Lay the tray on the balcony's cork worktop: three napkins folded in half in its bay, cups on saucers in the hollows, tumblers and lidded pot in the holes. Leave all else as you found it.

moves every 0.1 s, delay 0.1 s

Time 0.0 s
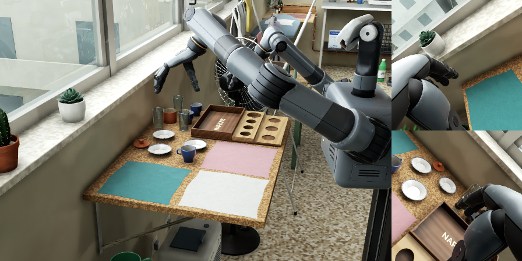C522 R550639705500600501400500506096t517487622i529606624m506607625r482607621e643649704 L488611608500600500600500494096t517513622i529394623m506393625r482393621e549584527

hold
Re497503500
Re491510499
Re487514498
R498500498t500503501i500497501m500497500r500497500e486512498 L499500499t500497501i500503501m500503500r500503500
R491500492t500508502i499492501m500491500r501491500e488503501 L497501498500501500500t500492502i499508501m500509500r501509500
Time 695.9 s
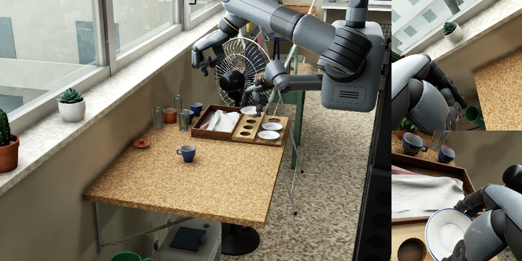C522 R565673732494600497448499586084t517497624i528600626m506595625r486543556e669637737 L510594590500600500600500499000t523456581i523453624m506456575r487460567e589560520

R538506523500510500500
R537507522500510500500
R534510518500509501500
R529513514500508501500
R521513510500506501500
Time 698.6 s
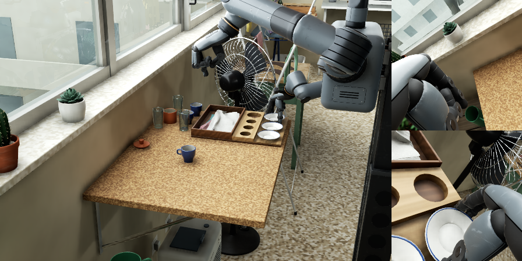C522 R589687746491600498469500595084t517497624i528600625m506595625r486543556e691628727 L510594590500600500600500499000t523456581i523453624m506456575r487460567e589560520

R500502499
R500499500
R500499500
hold
hold
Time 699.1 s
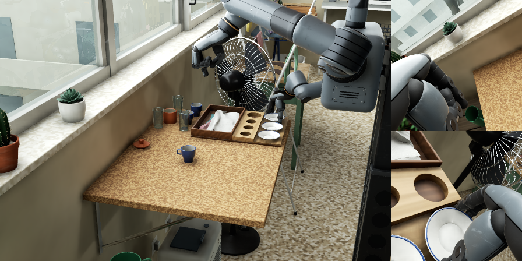C522 R589687745491600498469500595084t517497624i528600625m506595625r486543556e691628727 L510594590500600500600500499000t523456581i523453624m506456575r487460567e589560520

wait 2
Rt500503500i500498500m500498500
Rt500501500i500499500m500499500
Rt500499500i500501500m500501500
Rt500499501i500502500m500502500
Rt500498500i500502499m500503500
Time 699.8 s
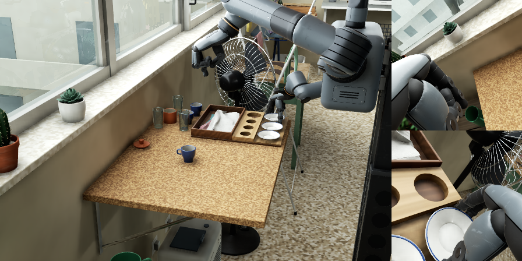C522 R589687745491600498469500595087t517495624i529602625m506596625r486543556e691628727 L510594590500600500600500499000t523456581i523453624m506456575r487460567e589560520

Rt500498500i500502499m500503500
Rt500494498i500503499m500509500r500499503
Rt500493498i501506498r500498506
Rr500498507
Rt500497499r500498506
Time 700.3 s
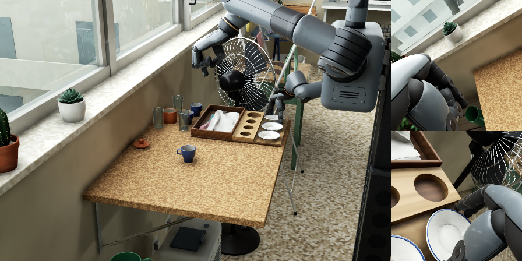C522 R589687745491600498469500595096t517488622i529605624m506606625r487541561e691628727 L510594590500600500600500499000t523456581i523453624m506456575r487460567e589560520

Rm500501500r500499505
Ri500501500r500500503
hold
hold
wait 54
R500498500500501500500
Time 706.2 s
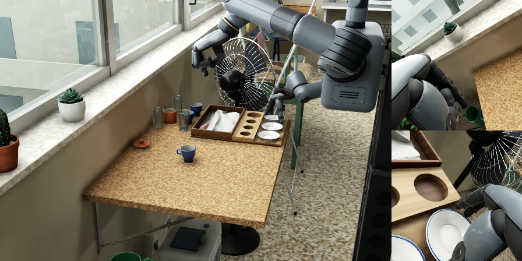C522 R589687745491600498469500595096t517487622i529606623m506606625r487540566e691628727 L510594590500600500600500499000t523456581i523453624m506456575r487460567e589560520

R500496500500503499500
R500496500500507499500
R499499499500511499500
R499500500501512499500
R499500500501512498500
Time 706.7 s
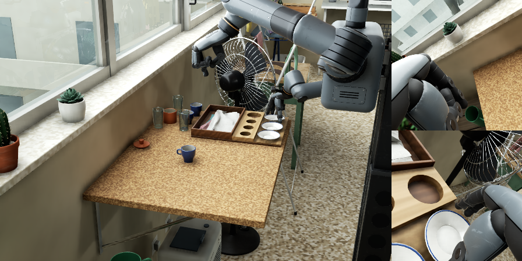C522 R589686746492600499483500599096t515487622i529606623m506606625r487540566e688633725 L510594590500600500600500499000t523456581i523453624m506456575r487460567e589560520

R499500499500512498500t502500500
R498500499500512499500
R498501499500512499500t504498500e485514497
R497501499500513498500t506497500
R496501499500513499500t508497500
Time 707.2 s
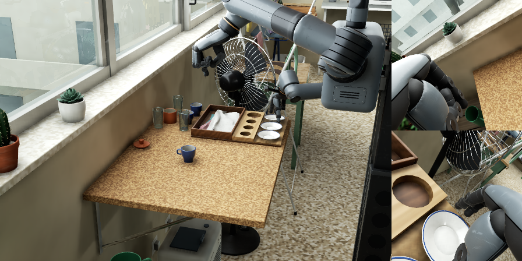C522 R590685746495600500505500600096t511491622i529606623m506606625r487540566e681641722 L511594590500600500600500499000t523456581i523453624m506456575r487460567e589561520

R496501499501513499500t510496499
R497501499501513498500
R498501500501512498500t503499500
R500500501500511499500t499501501
R500500502500510499500t497501501
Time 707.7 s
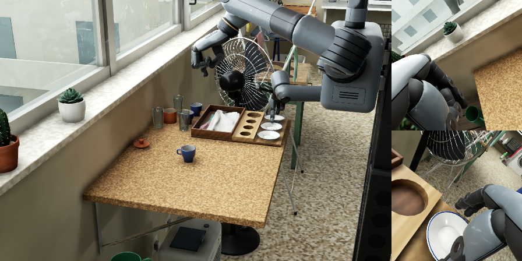C522 R588686746497600501527499596096t520486622i529606623m506606625r487540566e673648719 L510594590500600500600500499000t523456581i523453624m506456575r487460567e589561520

R500500501500507499500t496501500
R499500500500505499500t497502500
R500500500
Rt499502501
hold
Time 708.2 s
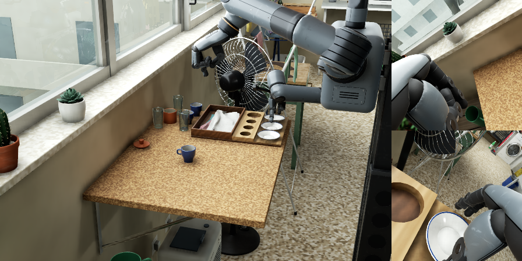C522 R588686746499600501535499594096t516487621i529606623m506606625r487540566e670650717 L510594590500600500600500499000t523456581i523453624m506456575r487460567e589561520

hold
Rt501501500
hold
R500500502
R501500503
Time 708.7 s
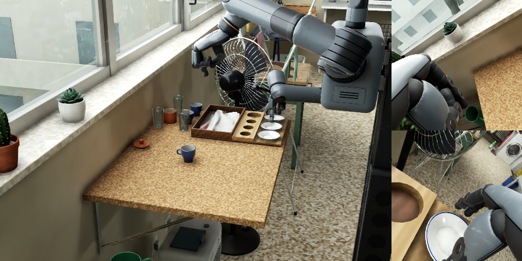C522 R589686746499600501534499594096t516487621i529606623m506606625r487540566e670650717 L510594590500600500600500499000t523456581i523453624m506456575r487460567e589561520

R501500504
R501500504t501502500
R501500503
R501500502t501501500
R501500502t500498499e501497503
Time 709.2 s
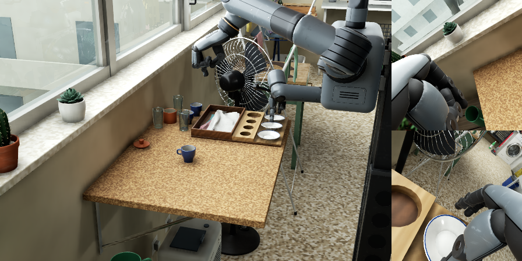C522 R589686748499600501534499594096t517488621i529606623m506606625r487540566e670649718 L510594590500600500600500499000t523456581i523453624m506456575r487460567e589561520

R501500502t500495498
R501501502
R501501502
R500500501t499499500
hold
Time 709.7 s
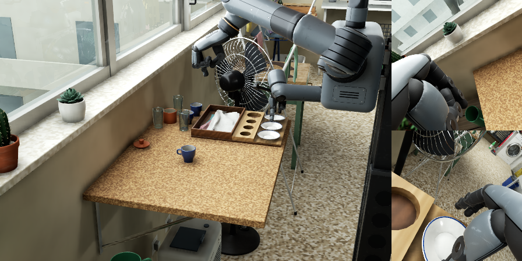C522 R589686749499600501534499594096t517483619i529606623m506606625r487540566e671648719 L510594590500600500600500499000t523456581i523453624m506456575r487460567e589560520

hold
R500500501
R501501502
hold
R501501502
R501501502t500501500
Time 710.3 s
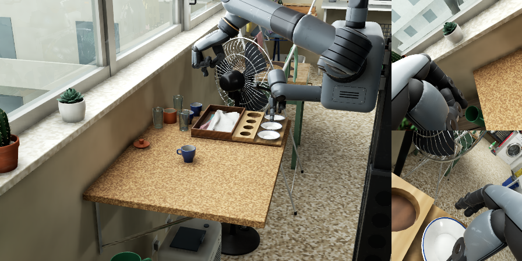C522 R590686749499600501534499594096t516482619i529606623m506606625r487540566e671648719 L510594590500600500600500499000t523456581i523453624m506456575r487460567e589560520

R501501502
hold
hold
hold
hold
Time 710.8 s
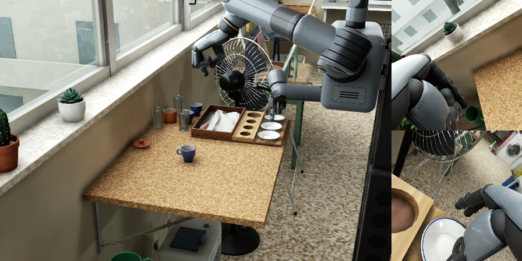C522 R590686750499600501534499594096t516482618i529606623m506606625r487540566e671648719 L510594590500600500600500499000t523456581i523453624m506456575r487460567e589560520

R500499501t501504503
hold
R500500502t501504503
R501500502t500503501
R501500502
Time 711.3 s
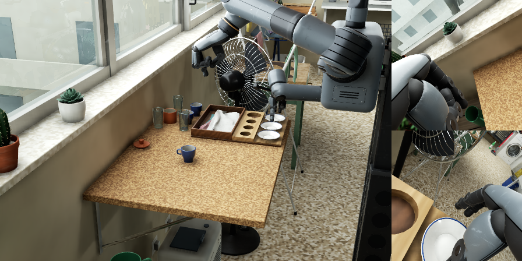C522 R590686750499600501534499594096t517485621i529606623m506606625r487540566e671648719 L510594590500600500600500499000t523456581i523453624m506456575r487460567e589560520

Rt500504501
Rt500505502
hold
Rt500506502
hold
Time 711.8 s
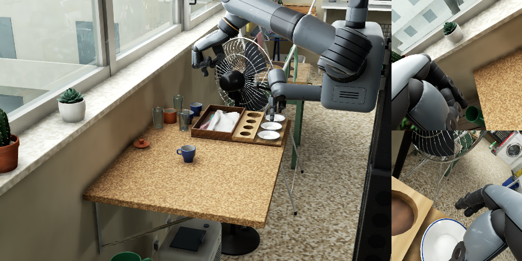C522 R590686751499600501534499594096t517486621i529606623m506606625r487540566e671648719 L510594590500600500600500499000t523456581i523453624m506456575r487460567e589560520

Rt500506502
Rt500507502
hold
R501500501t500504501i499493501m500498499
R500493499501499500500t500502501i499488502m500492500
R498485497501496499500t500501500i499486501m500488500
R494478497500492499500i500495500m500487500
R489474499500489499500i500497500m500495500
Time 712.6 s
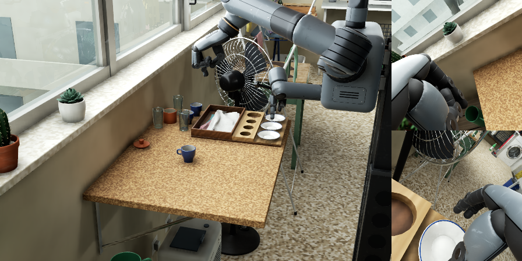C522 R589681750499600502531499595090t517488622i528593625m506597625r487540566e671648720 L510594590500600500600500499000t523456581i523453624m506456575r487460567e589560520

R482478501500487499500t500499500i500498500m500496500e489495518
R475484504500487499500t500511503i500498500m500499500e484496520
R467488508500487500500t500509502i500499500m500498500e476499519
R459490511500487500500t500510501i500499500e469500519
R453491512500487500500m500499500e464498519
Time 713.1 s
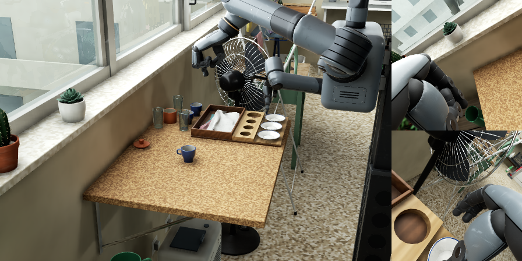C522 R576671752500600502507498600079t517496624i528591625m506592624r487540566e660646730 L510594590500600500600500499000t523456581i523453624m506456575r487460567e589560520

R451492512500487500500t500504500
R451494512500487501500t500505500
R453497512500487501500i500499500m500497500
R456498512500488500500t500502500i500500499m500499500
R456499512500489500500t500502500i500499500m500499500e468491511
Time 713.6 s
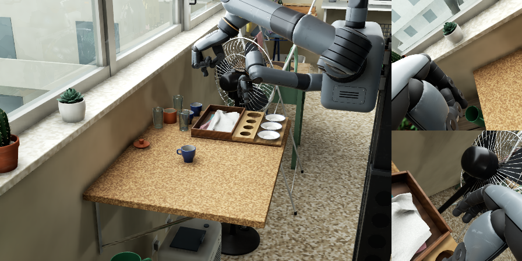C522 R553668758501600502485498599072t517502624i528590625m506590624r487540566e644645737 L510594590500600500600500499000t523456581i523453624m506456575r487460567e589560520

R456500511500490501500t499500500i500501500m500501500e469490510
R455500511500490501500
R455499511500489500500
R456499511500489500500
R456500511500490501500
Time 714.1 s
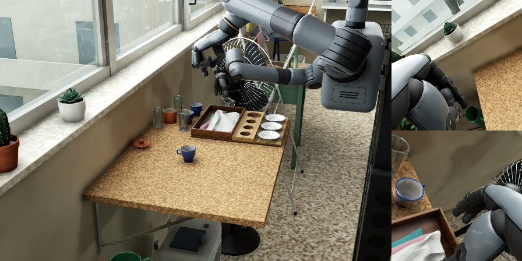C522 R526668764502600502464499593071t516503624i528590625m506590624r487540566e621638741 L510594590500600500600500499000t523456581i523453624m506456575r487460567e589560520

R458501511500490501500
R462504509500491501500
R468507507501492501500
R477509505501494501500
R485509503500496501500
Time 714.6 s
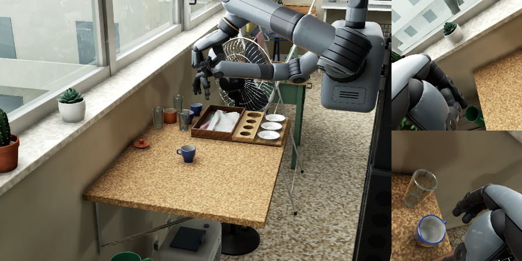C522 R505669769502600502449499586071t516503624i528590625m506590624r487540566e607633739 L510594590500600500600500499000t523456581i523453624m506456575r487460567e589560520

R493506501
R498503500500499500500
hold
hold
hold
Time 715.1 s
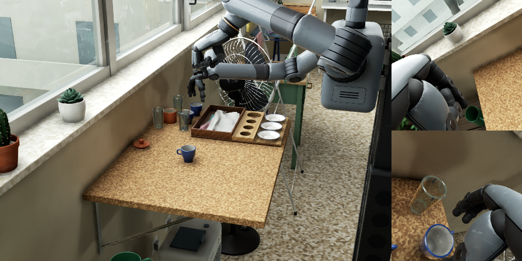C522 R502672770501600502446499584071t516503624i528590625m506590624r487540566e605632738 L510594590500600500600500499000t523456581i523453624m506456575r487460567e589560520

R499504499500495501500t500501500m500499500e504498504
R497508499500491501500t500505500i500498500m500497500r500500499e506499505
R497511500499490501500t500502500m500498500r500500501
R498511500499490501500t500502500
R499510500t501506500i500496500m500496500r500500499
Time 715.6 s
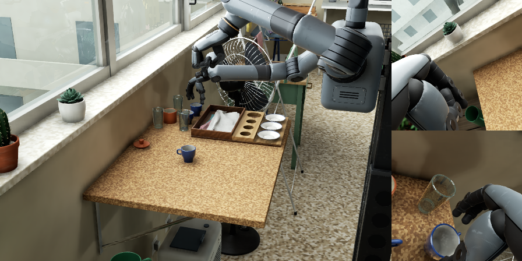C522 R501676769500600502435499576066t517506624i527589625m506588625r487540567e608632740 L510594590500600500600500499000t523456581i523453624m506456575r487460567e589560520

R500509500500498500500t501500500i500499500m500499500r500499500
R500506500t500499500m500501500r500499500
Rm500502500r500500501
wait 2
R500500500
R500502500
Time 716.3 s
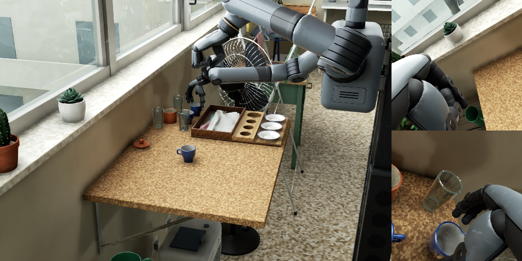C522 R501678770500600502434499575065t517506624i527587625m506588625r487540567e608633739 L510594590500600500600500499000t523456581i523453624m506456575r487460567e589560520

R500504500
R500506500499500500500
R500506500
R500505500
R500505500
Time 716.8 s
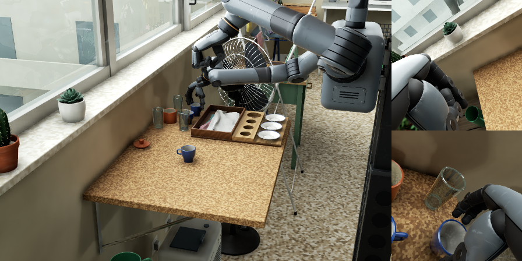C522 R501681769500600501434500575065t517506624i527587625m506588625r487540567e607633739 L510594590500600500600500499000t523456581i523453624m506456575r487460567e589560520

R500505500
R501504500
hold
R500501500
hold
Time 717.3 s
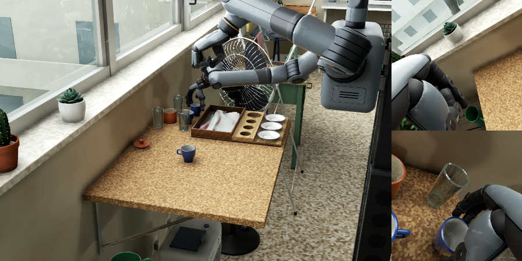C522 R501683769500600501434499575065t517506624i527587625m506588625r487540567e608634738 L510594590500600500600500499000t523456581i523453624m506456575r487460567e589560520

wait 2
Rt500505500i500495500m500495500
hold
Rm500495500
Rt500504500i500495500m500495500
Rt500504500i500495500m500495500
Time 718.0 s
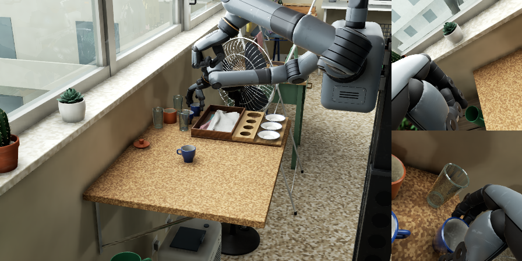C522 R501683769500600501434499575055t517511624i527582625m506582625r487540567e607634738 L510594590500600500600500499000t523456581i523453624m506456575r487460567e589560520

Rt500504500i500495500m500495500
Rt500504500i500495500m500495500
Rt500501500i500499500m500499500
Rt500506499i500498499m500498499r500500499
Rt501511499i500496499m500496499r500500497
Rt501514498i500494499m500494498
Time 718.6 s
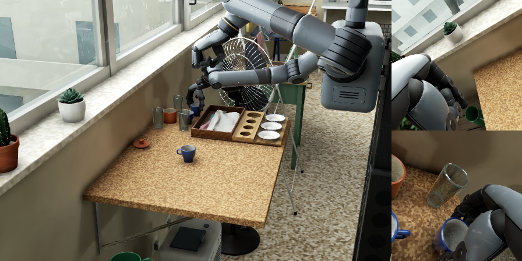C522 R501683769500600501434499575048t517514623i526578624m506578624r487540566e607634738 L510594590500600500600500499000t523456581i523453624m506456575r487460567e589560520

Rm500494499r500500497
Rt501513499i499492500m500492499r500500497
Rr500500497
Rr500500497
hold
Rt501514498m500494498r500500497
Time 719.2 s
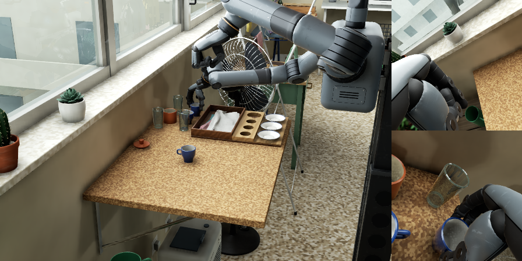C522 R501683769500600501434499575047t517514624i526577625m506577625r487540560e607634738 L510594590500600500600500499000t523456581i523453624m506456575r487460567e589560520

hold
hold
Rr500501498
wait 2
R500491500r500502499
R501482500501500500500
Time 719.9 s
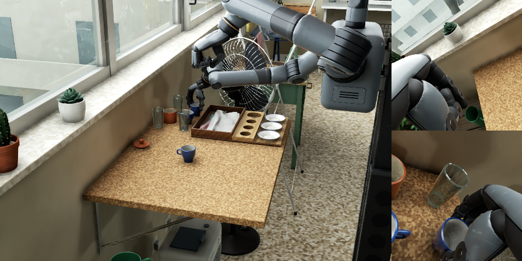C522 R501682769500600501434499575047t517514624i526577625m506577624r487542557e608634738 L510594590500600500600500499000t523456581i523453624m506456575r487460567e589560520

R504471500500501500500
R508466498499503500500
R515470495499504500500
R523479494500506500500
R531487492500507500500e524505507
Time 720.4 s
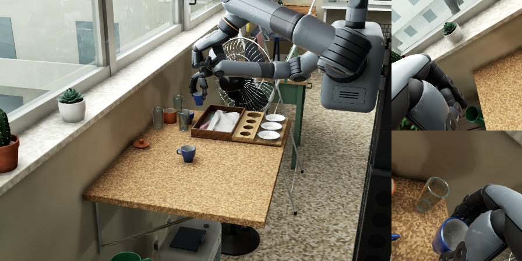C522 R507667768499600501438499579047t517514624i526577625m506577624r486543556e613633742 L510594590500600500600500499000t523456581i523453624m506456575r487460567e589560520

R536492490499507499500e529506506
R539496490499507499500
R539499490500507499500
R538500490500508499500
R538501490500508499500
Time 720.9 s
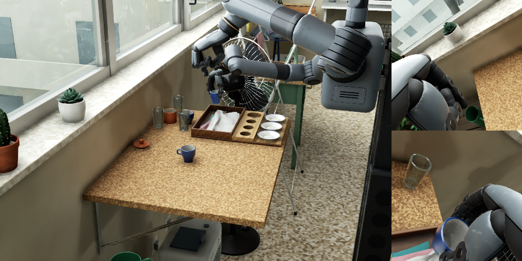C522 R528665763499600501450499586047t517514624i526577625m506577624r486543556e629638743 L510594590500600500600500499000t523456581i523453624m506456575r487460567e589560520

R537502490500508499500
R537502491500508500500e530505497
R538502491499508500500e530503496
R538503491499508499500e529504494
R537503490500508499500e529504493
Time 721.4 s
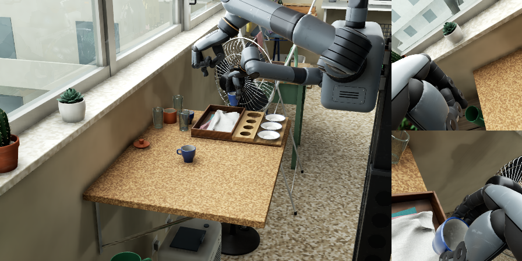C522 R548666758499600500463499593047t517514624i526577625m506577624r486543556e646640741 L510594590500600500600500499000t523456581i523453624m506456575r487460567e589560520

R537503490500507499500
R537504490500507499500
R537506490500508499500
R537506491500508500500
R537507491500508500500
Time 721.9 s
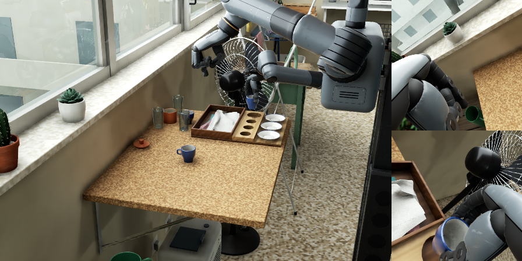C522 R568668753499600501476499597047t517514624i526577625m506577624r486543556e663642735 L510594590500600500600500499000t523456581i523453624m506456575r487460567e589560520

R536509491500507499500e531495487
R535509490500507499500e531493488
R532509491499505499500
R527509492499504500500
R520507494
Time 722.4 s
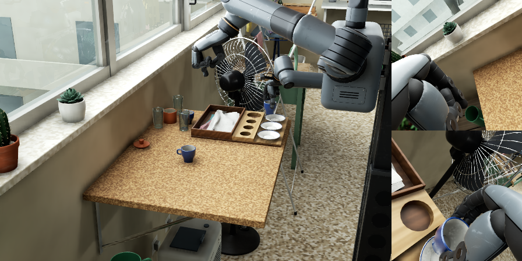C522 R586673748499600500487500599047t517514624i526577625m506577624r486543556e679638728 L510594590500600500600500499000t523456581i523453624m506456575r487460567e589560520

R514505496500501499500
R507503498500501499500
hold
hold
hold
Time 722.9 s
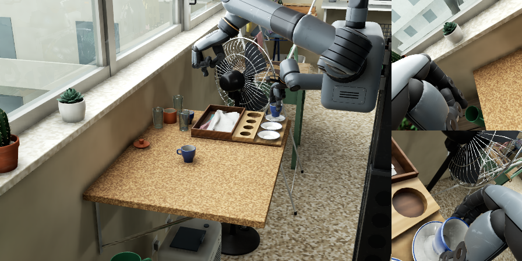C522 R589674747500600500489500599047t517514624i526577625m506577624r486543556e683637726 L510594590500600500600500499000t523456581i523453624m506456575r487460567e589560520

hold
R500502500
R500505500
R500506499
R500505500
R500505500
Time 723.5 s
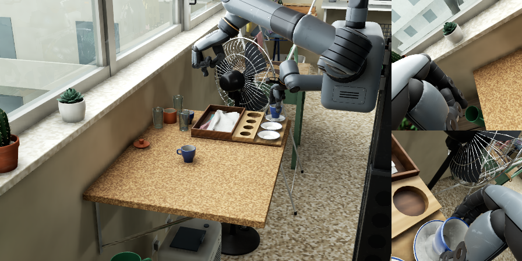C522 R589676747500600500489500599047t517514624i526577625m506577624r486543556e683637725 L510594590500600500600500499000t523456581i523453624m506456575r487460567e589560520

R500505500
R500504500
R500503500
R500502500
R500502500
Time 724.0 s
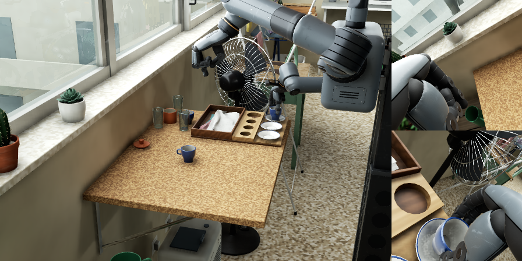C522 R589679747500600500489500599047t517514624i526577625m506577624r486543556e683637725 L510594590500600500600500499000t523456581i523453624m506456575r487460567e589560520

R500502499
hold
R500501500
hold
R500502500e501497503
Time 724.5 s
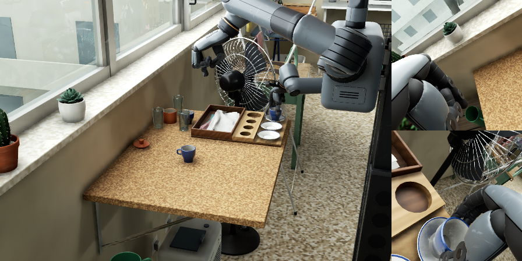C522 R589680747500600500489500599047t517514624i526577625m506577624r486543556e683638725 L510594590500600500600500499000t523456581i523453624m506456575r487460567e589560520

Re501497503
R501502500
R500500500
hold
hold
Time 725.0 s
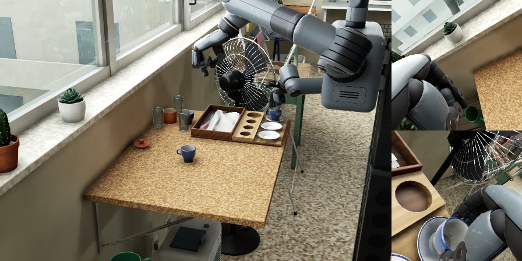C522 R589680747500600500489500599047t517514623i526577625m506577624r486543556e683637726 L510594590500600500600500499000t523456581i523453624m506456575r487460567e589560520

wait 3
Rt500507500i500496500m500497500
Rt500499500i500499500m500499500
Ri500501500m500501500
Rt500499500i500502500m500502500
Rt500499500i500503500m500503500
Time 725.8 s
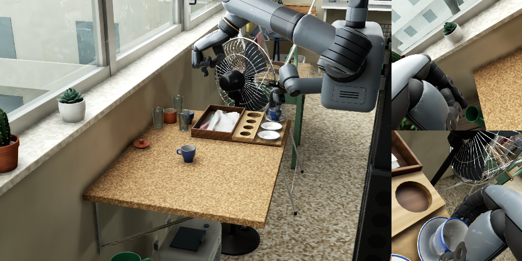C522 R589680747500600500489500599051t517512624i526579625m506579625r486543556e683637726 L510594590500600500600500499000t523456581i523453624m506456575r487460567e589560520

Rt500498500i500503500m500503500
Rt500492500i501509500m500508500r500499504
Rt500493500m500508500r500497506
Rt500496500r500498507
Ri500502499r500499506
Rr500500505
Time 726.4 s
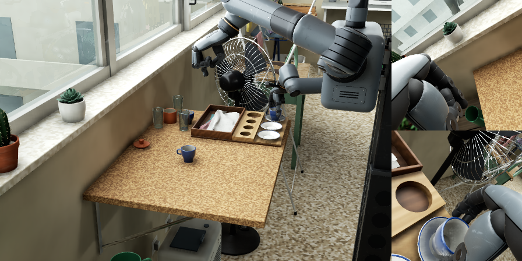C522 R589680747500600500489500599066t517505624i527588625m506588625r487540562e683637726 L510594590500600500600500499000t523456581i523453624m506456575r487460567e589560520

hold
hold
hold
R500490500
R498480501
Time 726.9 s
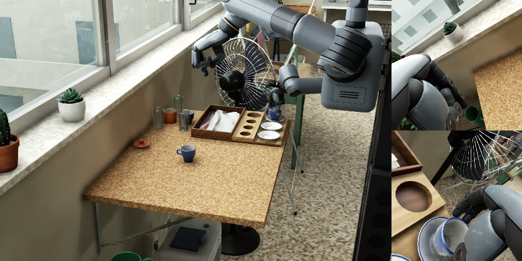C522 R589678747500600500489500599066t517505624i527588624m506588624r487540566e683637726 L510594590500600500600500499000t523456581i523453624m506456575r487460567e589560520

R488477501500498500500
R476478501500497500500
R466484501500496500500
R460491501500495500500e460511517
R458495500500495500500e458508516
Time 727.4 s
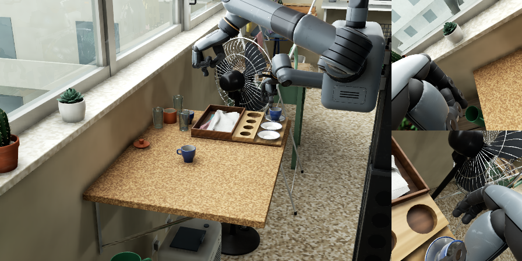C522 R576669747500600500483500599066t517505624i527588624m506588624r487540566e668642732 L510594590500600500600500499000t523456581i523453624m506456575r487460567e589560520

R458496499500494500500
R459497499500494500500
R459497499500495500500
R458498498500495501500
R457499498500494501500e463499506
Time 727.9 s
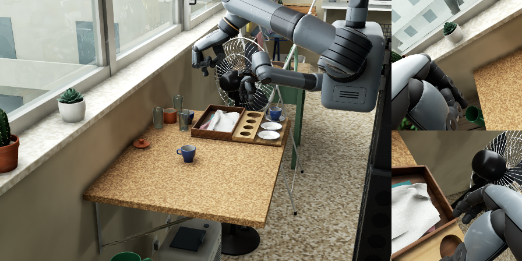C522 R553667747500600500473500596066t517505624i527588624m506588624r487540566e646645736 L510594590500600500600500499000t523456581i523453624m506456575r487460567e589560520

R457499498500494500500e463497505
R457499499500495501500e463496503
R458499499500495501500
R458500500500494501500
R458501500500494501500
